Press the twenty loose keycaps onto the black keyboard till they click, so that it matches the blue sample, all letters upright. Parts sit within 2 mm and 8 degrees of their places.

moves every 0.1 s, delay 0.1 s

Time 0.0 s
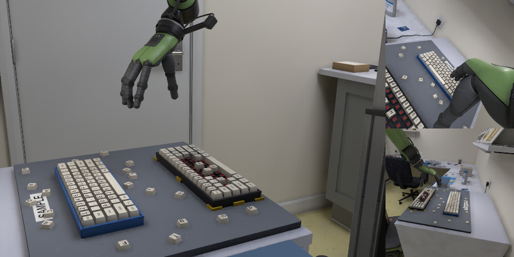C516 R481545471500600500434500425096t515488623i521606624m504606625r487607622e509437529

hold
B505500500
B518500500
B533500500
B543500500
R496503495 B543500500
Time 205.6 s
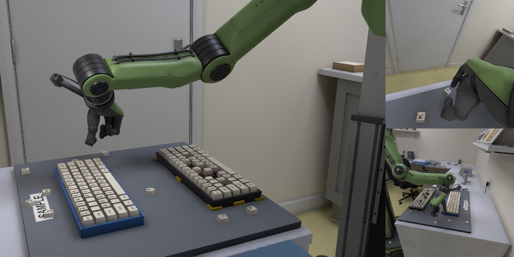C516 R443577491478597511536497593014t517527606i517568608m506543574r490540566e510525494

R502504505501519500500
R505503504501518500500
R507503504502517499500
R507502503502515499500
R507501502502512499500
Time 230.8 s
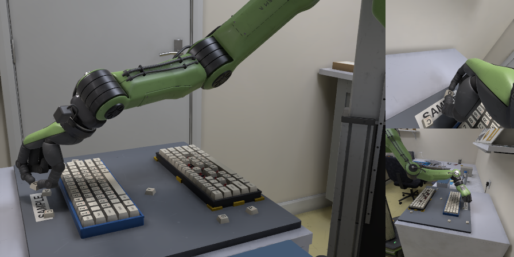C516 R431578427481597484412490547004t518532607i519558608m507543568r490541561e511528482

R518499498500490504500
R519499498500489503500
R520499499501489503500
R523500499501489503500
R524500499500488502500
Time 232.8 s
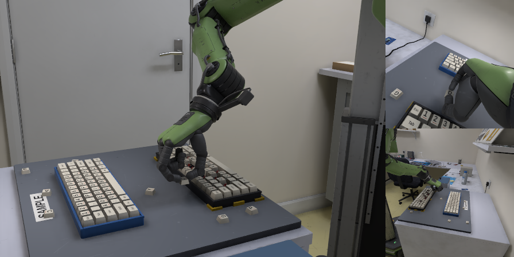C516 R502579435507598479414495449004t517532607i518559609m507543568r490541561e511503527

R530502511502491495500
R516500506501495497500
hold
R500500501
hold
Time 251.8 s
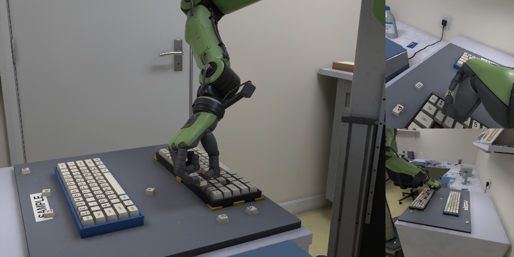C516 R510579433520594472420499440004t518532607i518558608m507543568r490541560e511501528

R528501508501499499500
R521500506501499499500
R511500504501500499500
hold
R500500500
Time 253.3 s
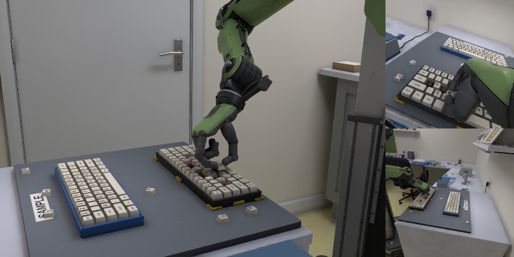C516 R515579457516594471410502457004t518532607i518558608m507543568r490541560e532507552

hold
hold
hold
hold
R500502500500498501500
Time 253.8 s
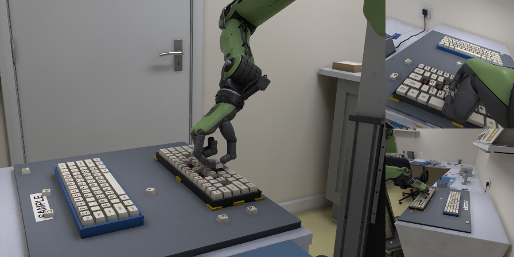C516 R514579457516594471409502458004t518532607i518558608m507543568r490541560e532507552

R500505499500497502500
R500505499499499501500
R501504500499501499500
hold
R500501500500501500500
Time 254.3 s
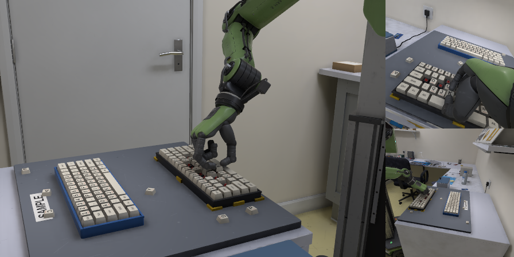C516 R515581457516594470410501456004t518532607i518558608m507543568r490541560e535509552

hold
hold
R500500500
hold
R499500500
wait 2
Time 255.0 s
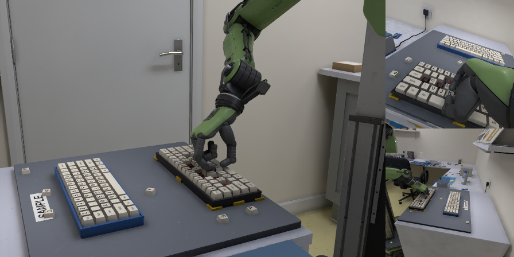C516 R514581457515594470410501457004t518532607i518558608m507543568r490541560e535510552

Ri500497499
hold
hold
R501499500
hold
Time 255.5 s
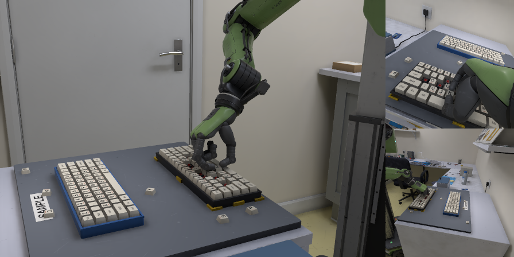C516 R514581457515594470410501457004t518532607i518558608m507543568r490541560e535510552

R501499500
hold
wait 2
R500502500
R500503501
R501502500
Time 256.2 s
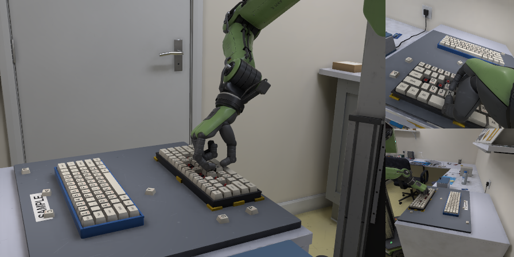C516 R514582457515594470410501457004t518532607i518558608m507543568r490541560e536510552

R501501500
hold
hold
Ri501498499
Rt500501500i500499500
Rt500498500i500502500
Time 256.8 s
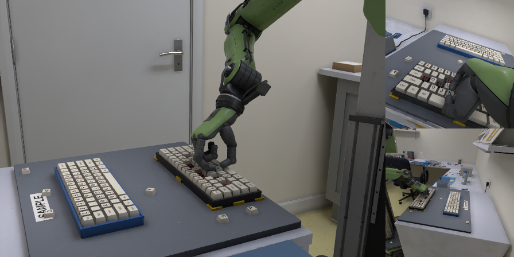C516 R515582457515594470410501457004t518532606i518559609m507543568r490541560e536510552

Rt500496500i499503500
Rt500495501i499505500
Rt499493501i499509500m500500502r500500501
Rt499494501i499509500m500500504r500499503
Rt499494500m499500504r500499504
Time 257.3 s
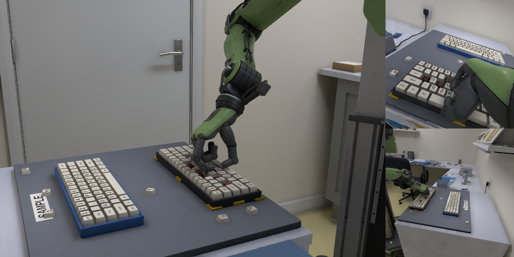C516 R515582457515594470410501457015t518526606i517568608m507543570r490541561e536510552

Ri500501499m499500503r500500504
Rt499500500i500498499m500500502
Rt500503500i501497499m500500499r500501500
Ri500497500m500500498r500500497
Rm500500497
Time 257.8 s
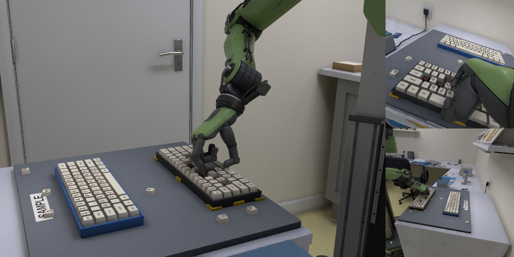C516 R515582457515594470410501457015t517525606i518566607m506543572r490541564e536510552

R501498501499498498500t500502500i500499500m500500497r500500497
R504494503498496495500t500502500i500499500
R508493505498497491500t500500501i500501500m500500504r500500504
R513496506498501487500m500500505
R512499505498503489500
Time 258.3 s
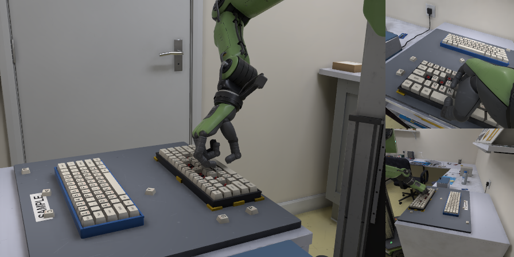C516 R518580460528591468412511454013t517527607i517566607m506543573r490540565e525497551

R506501502498501494500
R501502501498499498500
R500503501498498499500
R500504500498498499500
R499504501498499499500
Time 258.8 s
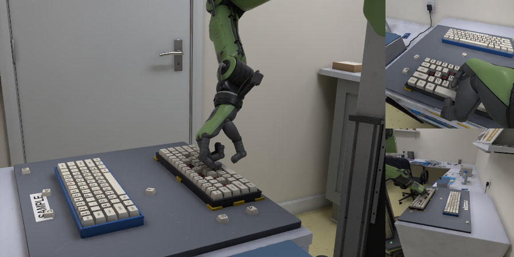C516 R520581460534587464413514453013t517527607i518566606m506543574r490541566e524496551

R499504501i500501501
R500505502499500500500
R500505502499501500500i499502502
Ri499503504
Ri498504505
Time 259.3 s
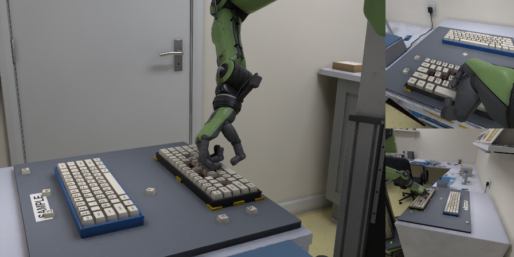C516 R520582460533587462413513453012t517527607i518565604m506543574r490541566e526498552

hold
Ri498505505r501499501
hold
R499503504501499498500
R498503505502499498500
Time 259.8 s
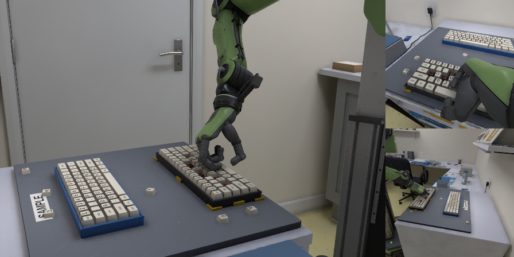C516 R520581460533587462413513453012t517527607i518565606m506543574r490540567e526498552

Ri498506505
R499504504501501499500i498507506r500501500
R501504502499502498500i498508506
R503504501498502498500r499501499
Ri497509507
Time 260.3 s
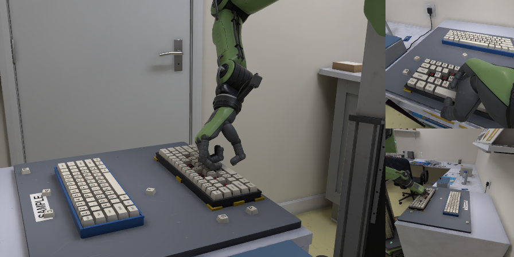C516 R520581459532586461412512454012t517527607i518564606m506543574r490540566e527499552

R501502502502500499500i497510507
R500497503506500500500i497510507
R498492502507502500500i497511506
R493489499506504500500
R492489497503505500500
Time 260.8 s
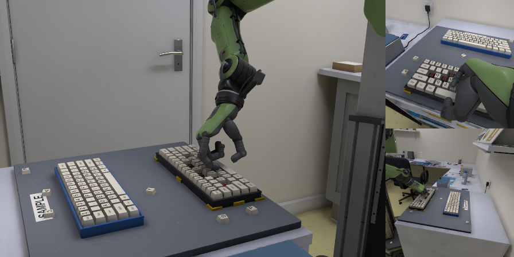C516 R519579459530589466410514458017t517527607i516575613m506543574r490541566e522495550

R496493498i501495497
Ri502492496
R500500501
Ri501497498
R497500501501502501500
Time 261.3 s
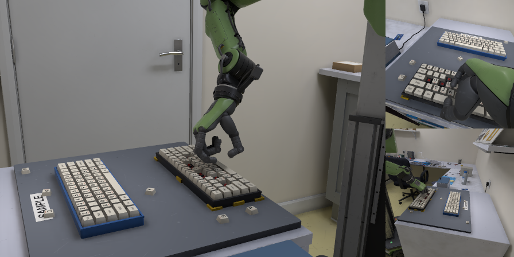C516 R518577459529590466409515460014t517526607i517568609m506543574r490541566e519493548

R493499501502505503500
R488498501503508506500
R483497501504511508500
R480496502505513508500
R478496503506515508500
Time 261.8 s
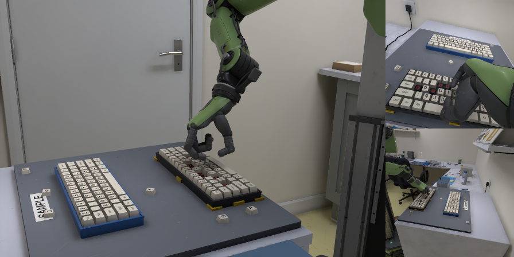C516 R510576460514594468403507477014t517526607i518567608m506543574r490541566e525501550

R476496503506516508500
R475497503507516507500
R474498503507516506500
R473499503508516504500
R472501503509516503500
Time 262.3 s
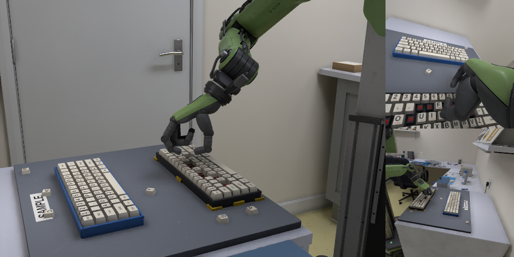C516 R496575462495598480400497506014t517526607i518567608m506543574r490541566e534519544

R471503504509516501500
R472504505509516499500
R474505505509515498500
R478506504508513497500
R482505504507510497500
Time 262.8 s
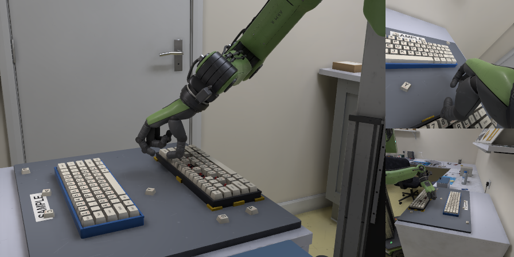C516 R481578465495600499406496535014t517526607i518567608m506543574r490541566e534533528

R488503503505507498500
R495501502502504499500
R499499501
R500499501
hold
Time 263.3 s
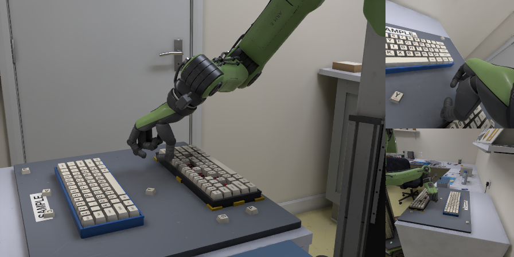C516 R479579466497600502408497539014t517526607i518567608m506543574r490541566e533535524

hold
hold
B500500509
B500500526
R500500499 B500500543
R500500498 B500500550
